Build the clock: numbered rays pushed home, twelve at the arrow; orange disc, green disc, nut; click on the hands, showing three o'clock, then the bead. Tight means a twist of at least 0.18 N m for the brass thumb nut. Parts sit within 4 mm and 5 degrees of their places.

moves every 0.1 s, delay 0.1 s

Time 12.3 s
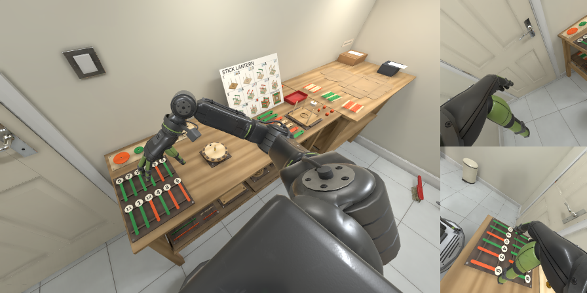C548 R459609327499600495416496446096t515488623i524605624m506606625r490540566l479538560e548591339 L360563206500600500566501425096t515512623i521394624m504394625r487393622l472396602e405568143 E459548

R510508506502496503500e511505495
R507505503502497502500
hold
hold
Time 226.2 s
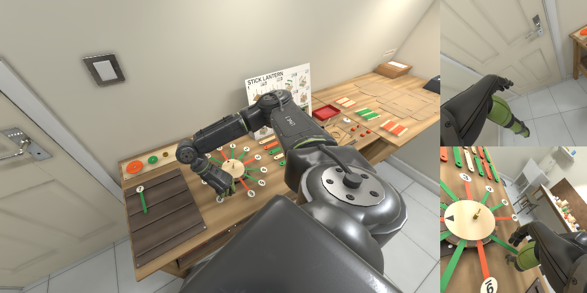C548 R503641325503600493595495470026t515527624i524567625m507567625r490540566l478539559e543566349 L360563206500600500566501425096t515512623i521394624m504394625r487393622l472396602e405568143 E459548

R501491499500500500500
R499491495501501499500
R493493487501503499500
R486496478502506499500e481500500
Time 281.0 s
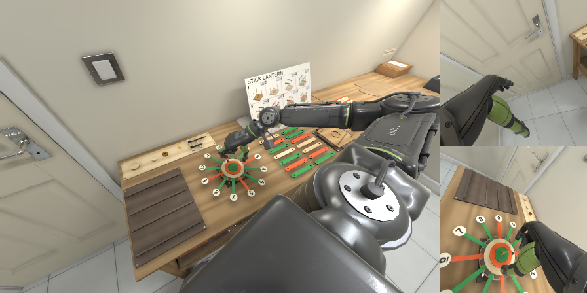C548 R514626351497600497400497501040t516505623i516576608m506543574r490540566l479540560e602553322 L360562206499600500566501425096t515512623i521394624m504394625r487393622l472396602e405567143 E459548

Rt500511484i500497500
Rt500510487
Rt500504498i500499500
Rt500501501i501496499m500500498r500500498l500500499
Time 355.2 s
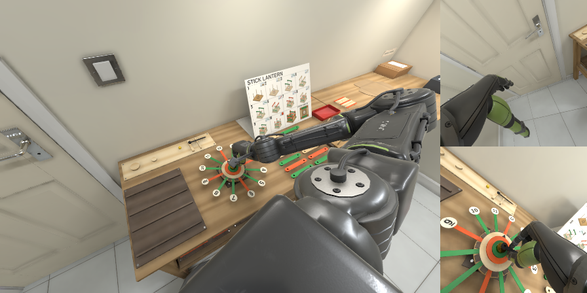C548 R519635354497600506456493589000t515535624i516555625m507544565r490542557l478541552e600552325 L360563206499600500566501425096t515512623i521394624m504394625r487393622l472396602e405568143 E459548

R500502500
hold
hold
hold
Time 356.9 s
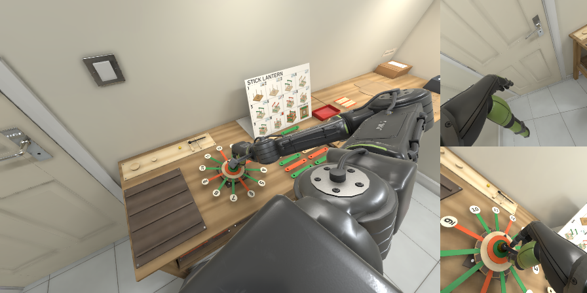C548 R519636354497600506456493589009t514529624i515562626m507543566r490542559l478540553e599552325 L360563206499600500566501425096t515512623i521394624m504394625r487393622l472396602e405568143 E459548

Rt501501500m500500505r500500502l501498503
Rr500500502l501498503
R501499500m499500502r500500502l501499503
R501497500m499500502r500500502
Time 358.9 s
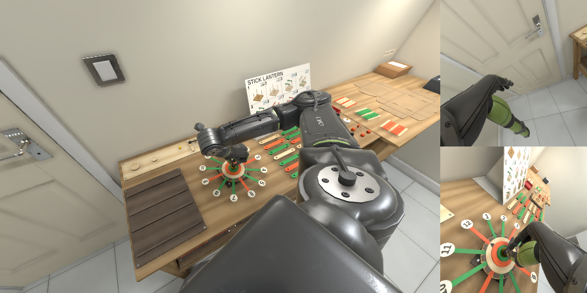C548 R514629351503600503585496553000t515539623i517552624m506544573r490540565l479539559e563564346 L360563206499600500566501425096t515512623i521394624m504394625r487393622l472396602e405568143 E459548

R501508500500503500500t500499501i499504501m500500502r500500502l500500501e495500501
R501507500r500500502l500500502e497499501
R501506499i499505502r500500502
R501504499499499500500i499503501r500500501l500500501
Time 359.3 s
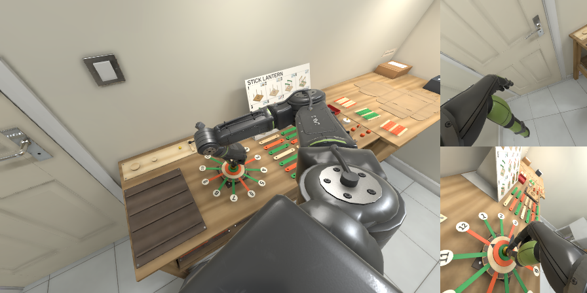C548 R514632350503600503588496548000t515538624i516556626m506544574r490540565l478539559e562565347 L360563206499600500566501425096t515512623i521394624m504394625r487393622l472396602e405568143 E459548

Rm500500501
hold
hold
Ri500499499
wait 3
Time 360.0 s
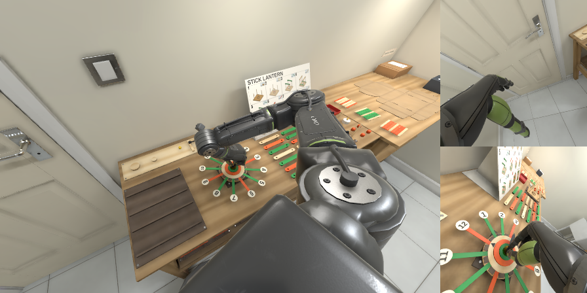C548 R514632350503600503587496549000t515538624i516557626m506544575r490540566l478539559e562565347 L360563206499600500566501425096t515512623i521394624m504394625r487393622l472396602e405568143 E459548

Ri500499500
hold
R501499499i500498500
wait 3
R501500499501500499500i500498499
R501500499502500497500
R500501499503500495500e486497504
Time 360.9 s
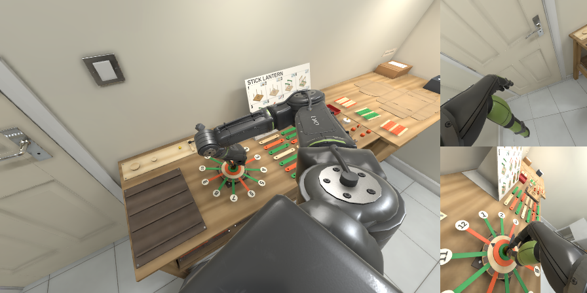C548 R514632350505600504587494549000t515538624i516556625m506544575r490540566l478539559e560565347 L360563206499600500566501425096t515512623i521394624m504394625r487393622l472396602e405568143 E459548

R500502499503501493500e478492506
R499501499503501494500e480493505
R500501500502500496500
Re494498501
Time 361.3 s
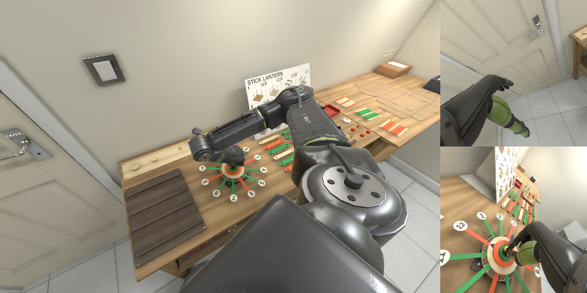C548 R514633350513599508587485547000t515538624i516556625m506544575r490540566l478539559e554563349 L360563206500600500566501425096t515512623i521394624m504394625r487393622l472396602e406568143 E459548

hold
Ri500498500
hold
Rt499499500
hold
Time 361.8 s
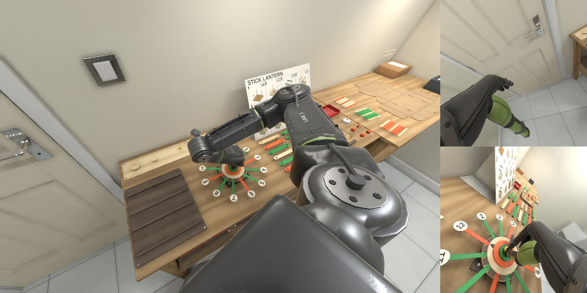C548 R514633350514599508586484548000t515538624i516556626m506544575r490540566l478539559e553562349 L360563206499600500566501425096t515512623i521394624m504394625r487393622l472396602e405568143 E459548

Ri500497499
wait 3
R501502499
R501504499
R501506500
R502508500500500500500t500500501
R502510500t501500500
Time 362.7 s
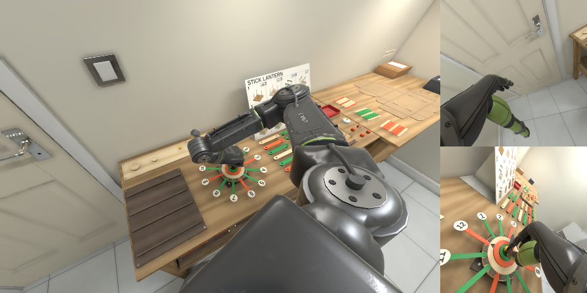C548 R514634351514599509586483547000t515538624i516556626m506544575r490540566l478539559e553563349 L360563206499600500566501425096t515512623i521394624m504394625r487393622l472396602e405568143 E459548

hold
R502509500
R502509500
Rt500504500i500497499
R502508500t500504499
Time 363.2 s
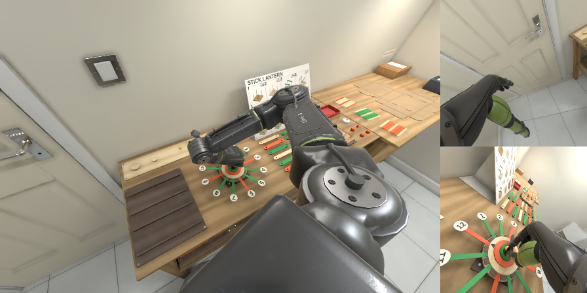C548 R514634351514598510586483547000t515535625i516555625m506544575r490540566l478539559e552563350 L360563206499600500566501425096t515512623i521394624m504394625r487393622l472396602e405568143 E459548

R502506500t500505499
R502502500
R502498500t501506498
R502496500
R501496500t501506498
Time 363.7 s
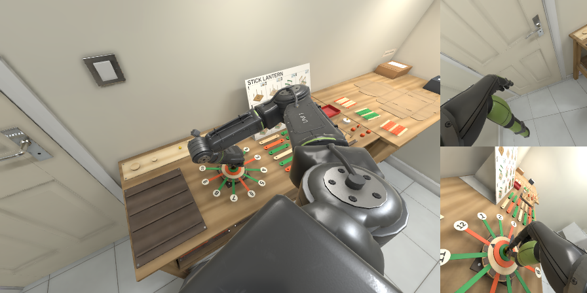C548 R514633350514599509586483548000t515538624i516556625m506544575r490540566l478539559e553563349 L360563206499600500566500425096t515512623i521394624m504394625r487393622l472396602e405568142 E459548

R501497499
Ri500498499
hold
Rt499501500
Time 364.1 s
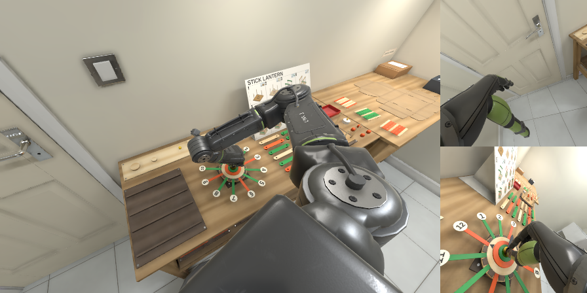C548 R514633350514599509586484548000t515540624i516555625m506544575r490540566l478539559e553562349 L360563206499600500566501425096t515512623i521394624m504394625r487393622l472396602e405568142 E459548

hold
Ri500499500
Rt499500500
hold
Rt500498501i500500499
Rt500490501i499508499
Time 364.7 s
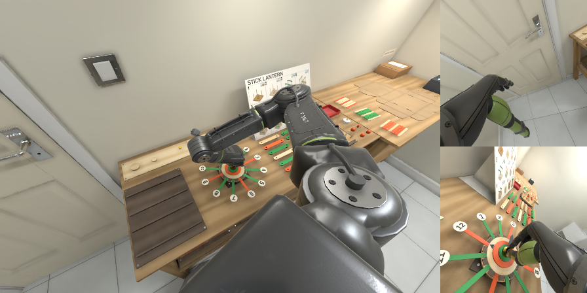C548 R514633350514599509586484548000t515540624i516556626m506544575r490540566l478539559e553562349 L360563206499600500566501425096t515512623i521394624m504394625r487393622l472396602e405568143 E459548

Ri499509499
R501499500i499509500
Ri499503501
hold
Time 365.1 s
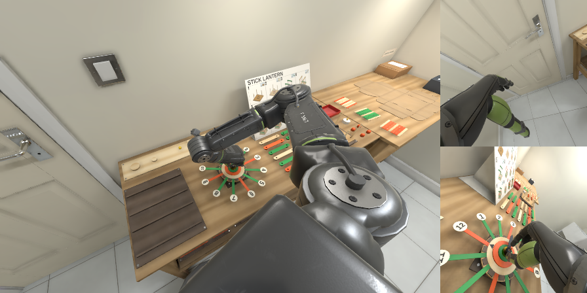C548 R514633350514599509586484548009t515530625i515565625m506544575r490540566l478539559e553562349 L360563206499600500566501425096t515512623i521394624m504394625r487393622l472396602e405568143 E459548

hold
Ri500499500
Re498496501
R501498500
R501495499
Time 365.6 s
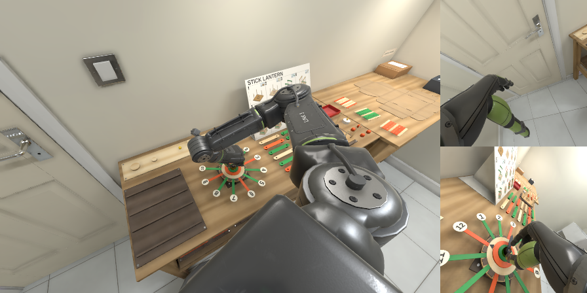C548 R514632350514599509586484548009t515530625i515564625m506544575r490540566l478539559e553561349 L360563206499600500566501425096t515512623i521394624m504394625r487393622l472396602e405568143 E459548

R501491500e500492501
R500486501500499500500e500486502
R495487505499494500500e499486502
R488492512498487500500
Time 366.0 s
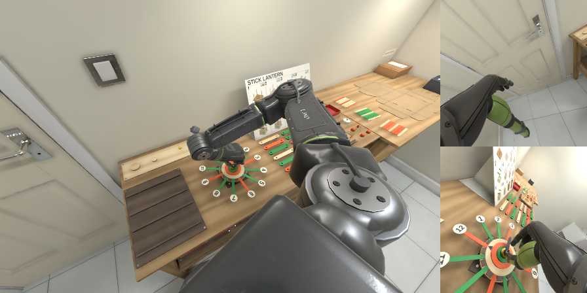C548 R514628351514599509586484549009t515530625i515564625m506544575r490540566l478539559e552557350 L360563206499600500566501425096t515512623i521394624m504394625r487393622l472396602e405568143 E459548

R479497521497479501500
R470499530496470501500
R463499537496463502500e498487501
R458500542496459502500e500486501
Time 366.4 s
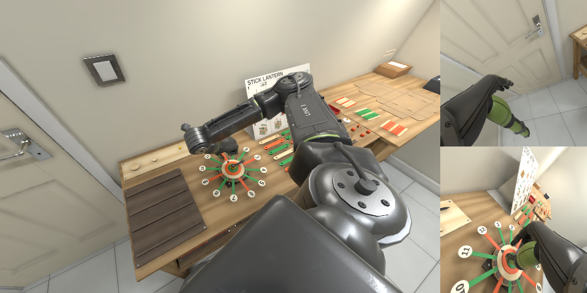C548 R502627361510599508562488577009t515530625i515564625m506544575r490540566l478539559e551553350 L360563206499600500566501425096t515512623i521394624m504394625r487393622l472396602e405568143 E459548

R456500544496456502500e503491500
R455500545497455503500e505495500
R458504543498457503500e502499500
R461511540499459503500e496503501
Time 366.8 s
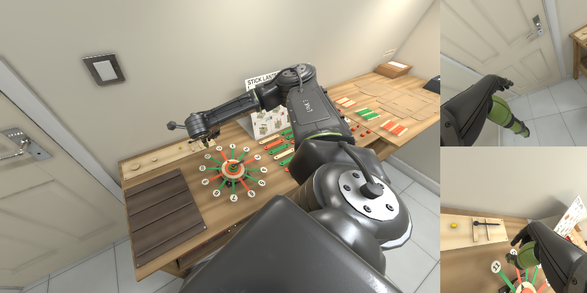C548 R482628380503600506503494600009t515530625i515564625m506544575r490540566l478539559e551550350 L360564206499600500566501425096t515512623i521394624m504394625r487393622l472396602e406568143 E459548

R467517534500465503500e490506501
R475519525500474503500e488510501
R484517516500483503500e489511501
R492511508500491502500
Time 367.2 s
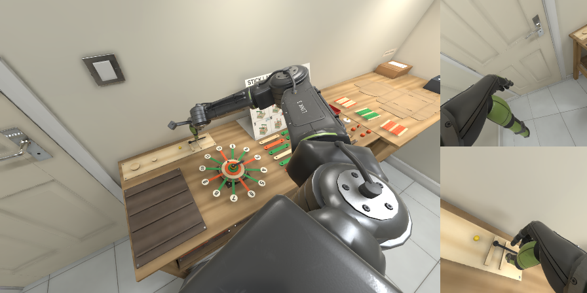C548 R468636393498600505456495590009t515530625i515564625m506544575r490540566l478539559e546553350 L360563206499600500566501425096t515512623i521394624m504394625r487393622l472396602e406568142 E459548

R498505503
R500501501500499501500
R501500499
hold
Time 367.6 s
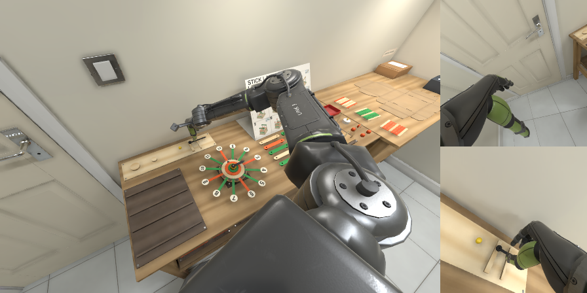C548 R467637394497600505453494588009t515530625i515564625m506544575r490540566l478539559e545554350 L360563206499600500566501425096t515512623i521394624m504394625r487393622l472396602e406568142 E459548

hold
hold
R501501500
R501503500
R501507499500499500500
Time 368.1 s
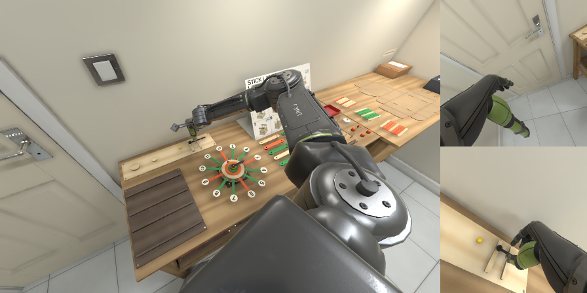C548 R467638394497600505453494588009t515530625i515564625m506544575r490540566l478539559e545555350 L360563206499600500566501425096t515512623i521394624m504394625r487393622l472396602e406568142 E459548

R501512499
R501514500
R501513500
R501509500
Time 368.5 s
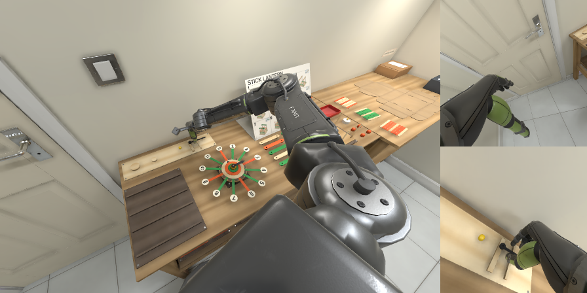C548 R467643394497600505452495588009t515530625i515564625m506544575r490540566l478539559e544558350 L360563206499600500566501425096t515512623i521394624m504394625r487393622l472396602e406568142 E459548

R501504500
R501502499
Rt501500499
hold
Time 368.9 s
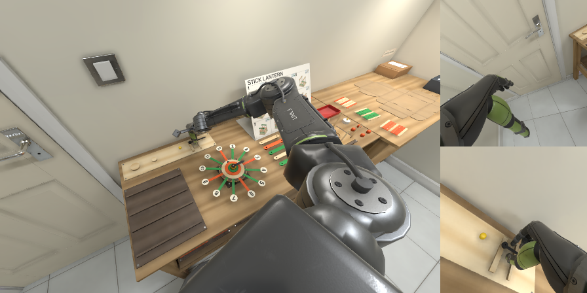C548 R467645394497600505452494588009t514530625i515564625m506544575r490540566l478539559e543559350 L360563206499600500566501425096t515512623i521394624m504394625r487393622l472396602e405568143 E459548

Rt501506500i500495500
Rt501504500i501495500
Rt501505500i501495500
Rt501506500i501495500
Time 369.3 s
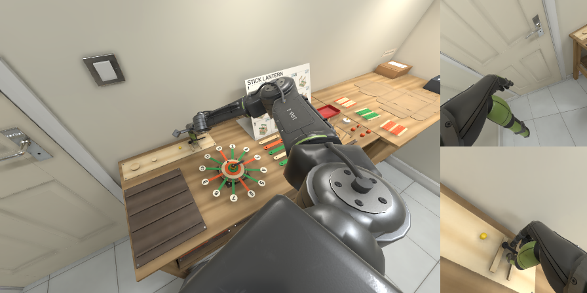C548 R466645394497600505452494588005t514532625i516560626m506544575r490540566l478539559e543559350 L360563206499600500566501425096t515512623i521394624m504394625r487393622l472396602e405568143 E459548

Ri500495500
Rt501506500i500495500
Rt501507500i501494500
Rt501503499i501497499
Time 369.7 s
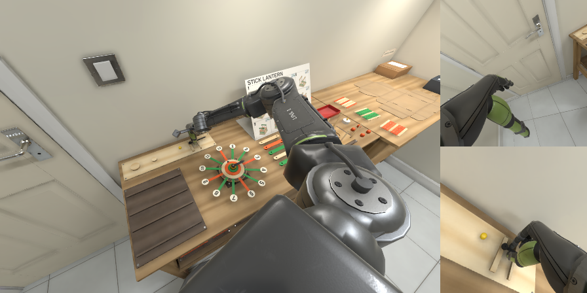C548 R466645394497600505452494588000t514535625i516555626m506544575r490540566l478539559e543559351 L360563206499600500566501425096t515512623i521394624m504394625r487393622l472396602e405568143 E459548

Rt501507498i501494498m500500499r500500499
Rt501509496i501493497m500500497r500500497l501500497
hold
Rt501510497i501492497m500500497r500500497
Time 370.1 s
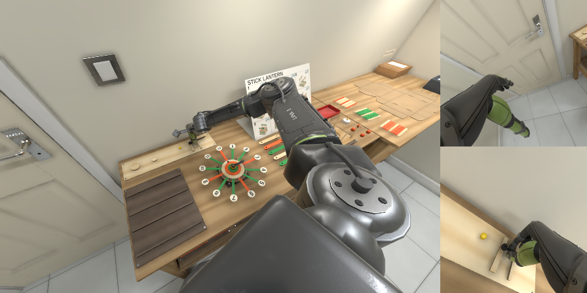C548 R466645394497600505452494588000t514536624i517554626m506544572r490540563l479539557e543559350 L360563206499600500566501425096t515512623i521394624m504394625r487393622l472396602e405568143 E459548

Rm500500497r500500497l501500498
Rm500500497l500500498
Rm500500497r500500497l500500498
hold
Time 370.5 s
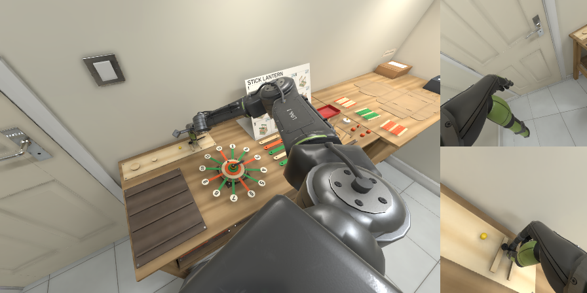C548 R466645394497600505452494588000t514536625i516554625m506544568r490540560l479539554e543559350 L360563206499600500566501425096t515512623i521394624m504394625r487393622l472396602e405568143 E459548

R502499500m500500497r500501498l500501498
R502495500
R502485500
R503475498500499501500t502509498m500501498r499501499l500501499e508484501
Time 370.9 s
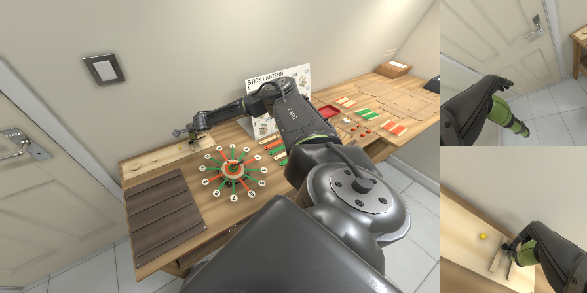C548 R467642394497600505452494588000t514536625i516554625m506544566r490541558l479540553e545557350 L360563206500600500566500425096t515512623i521394624m504394625r487393622l472396602e406568142 E459548

R507468494500494500500
R513466489500488500500
R522473481500479500500
R530481474499471499500e548491489
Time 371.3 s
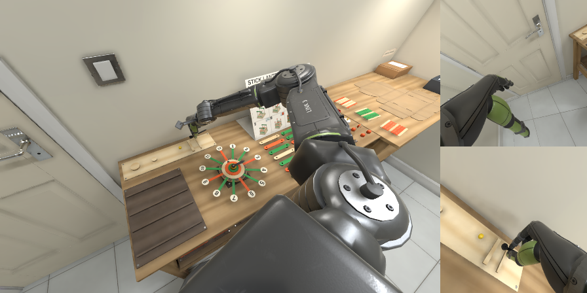C548 R472629389496600505436494577000t515536625i516554625m506545565r490541558l478541552e557549349 L361563206500600500566501425096t515512623i521394624m504394625r487393622l472396602e406568142 E459548

R530489474499471500500e544495487
R526495478499474500500
R524499480500476500500
R523499480500477500500e527505488
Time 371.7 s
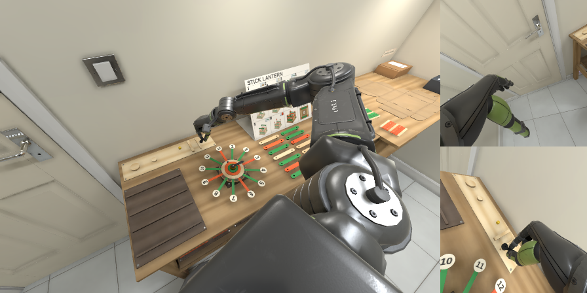C548 R484627379496600503411495545000t515536625i516554625m506545565r490541558l478541552e572547344 L360564206499600500566501425096t515512623i521394624m504394625r487393622l472396602e405568142 E459548

R524499479500476500500e528513487
R526499478499474500500e526513486
R526499477499473500500e523513486 Le500501500
R527499476500472500500e520510486
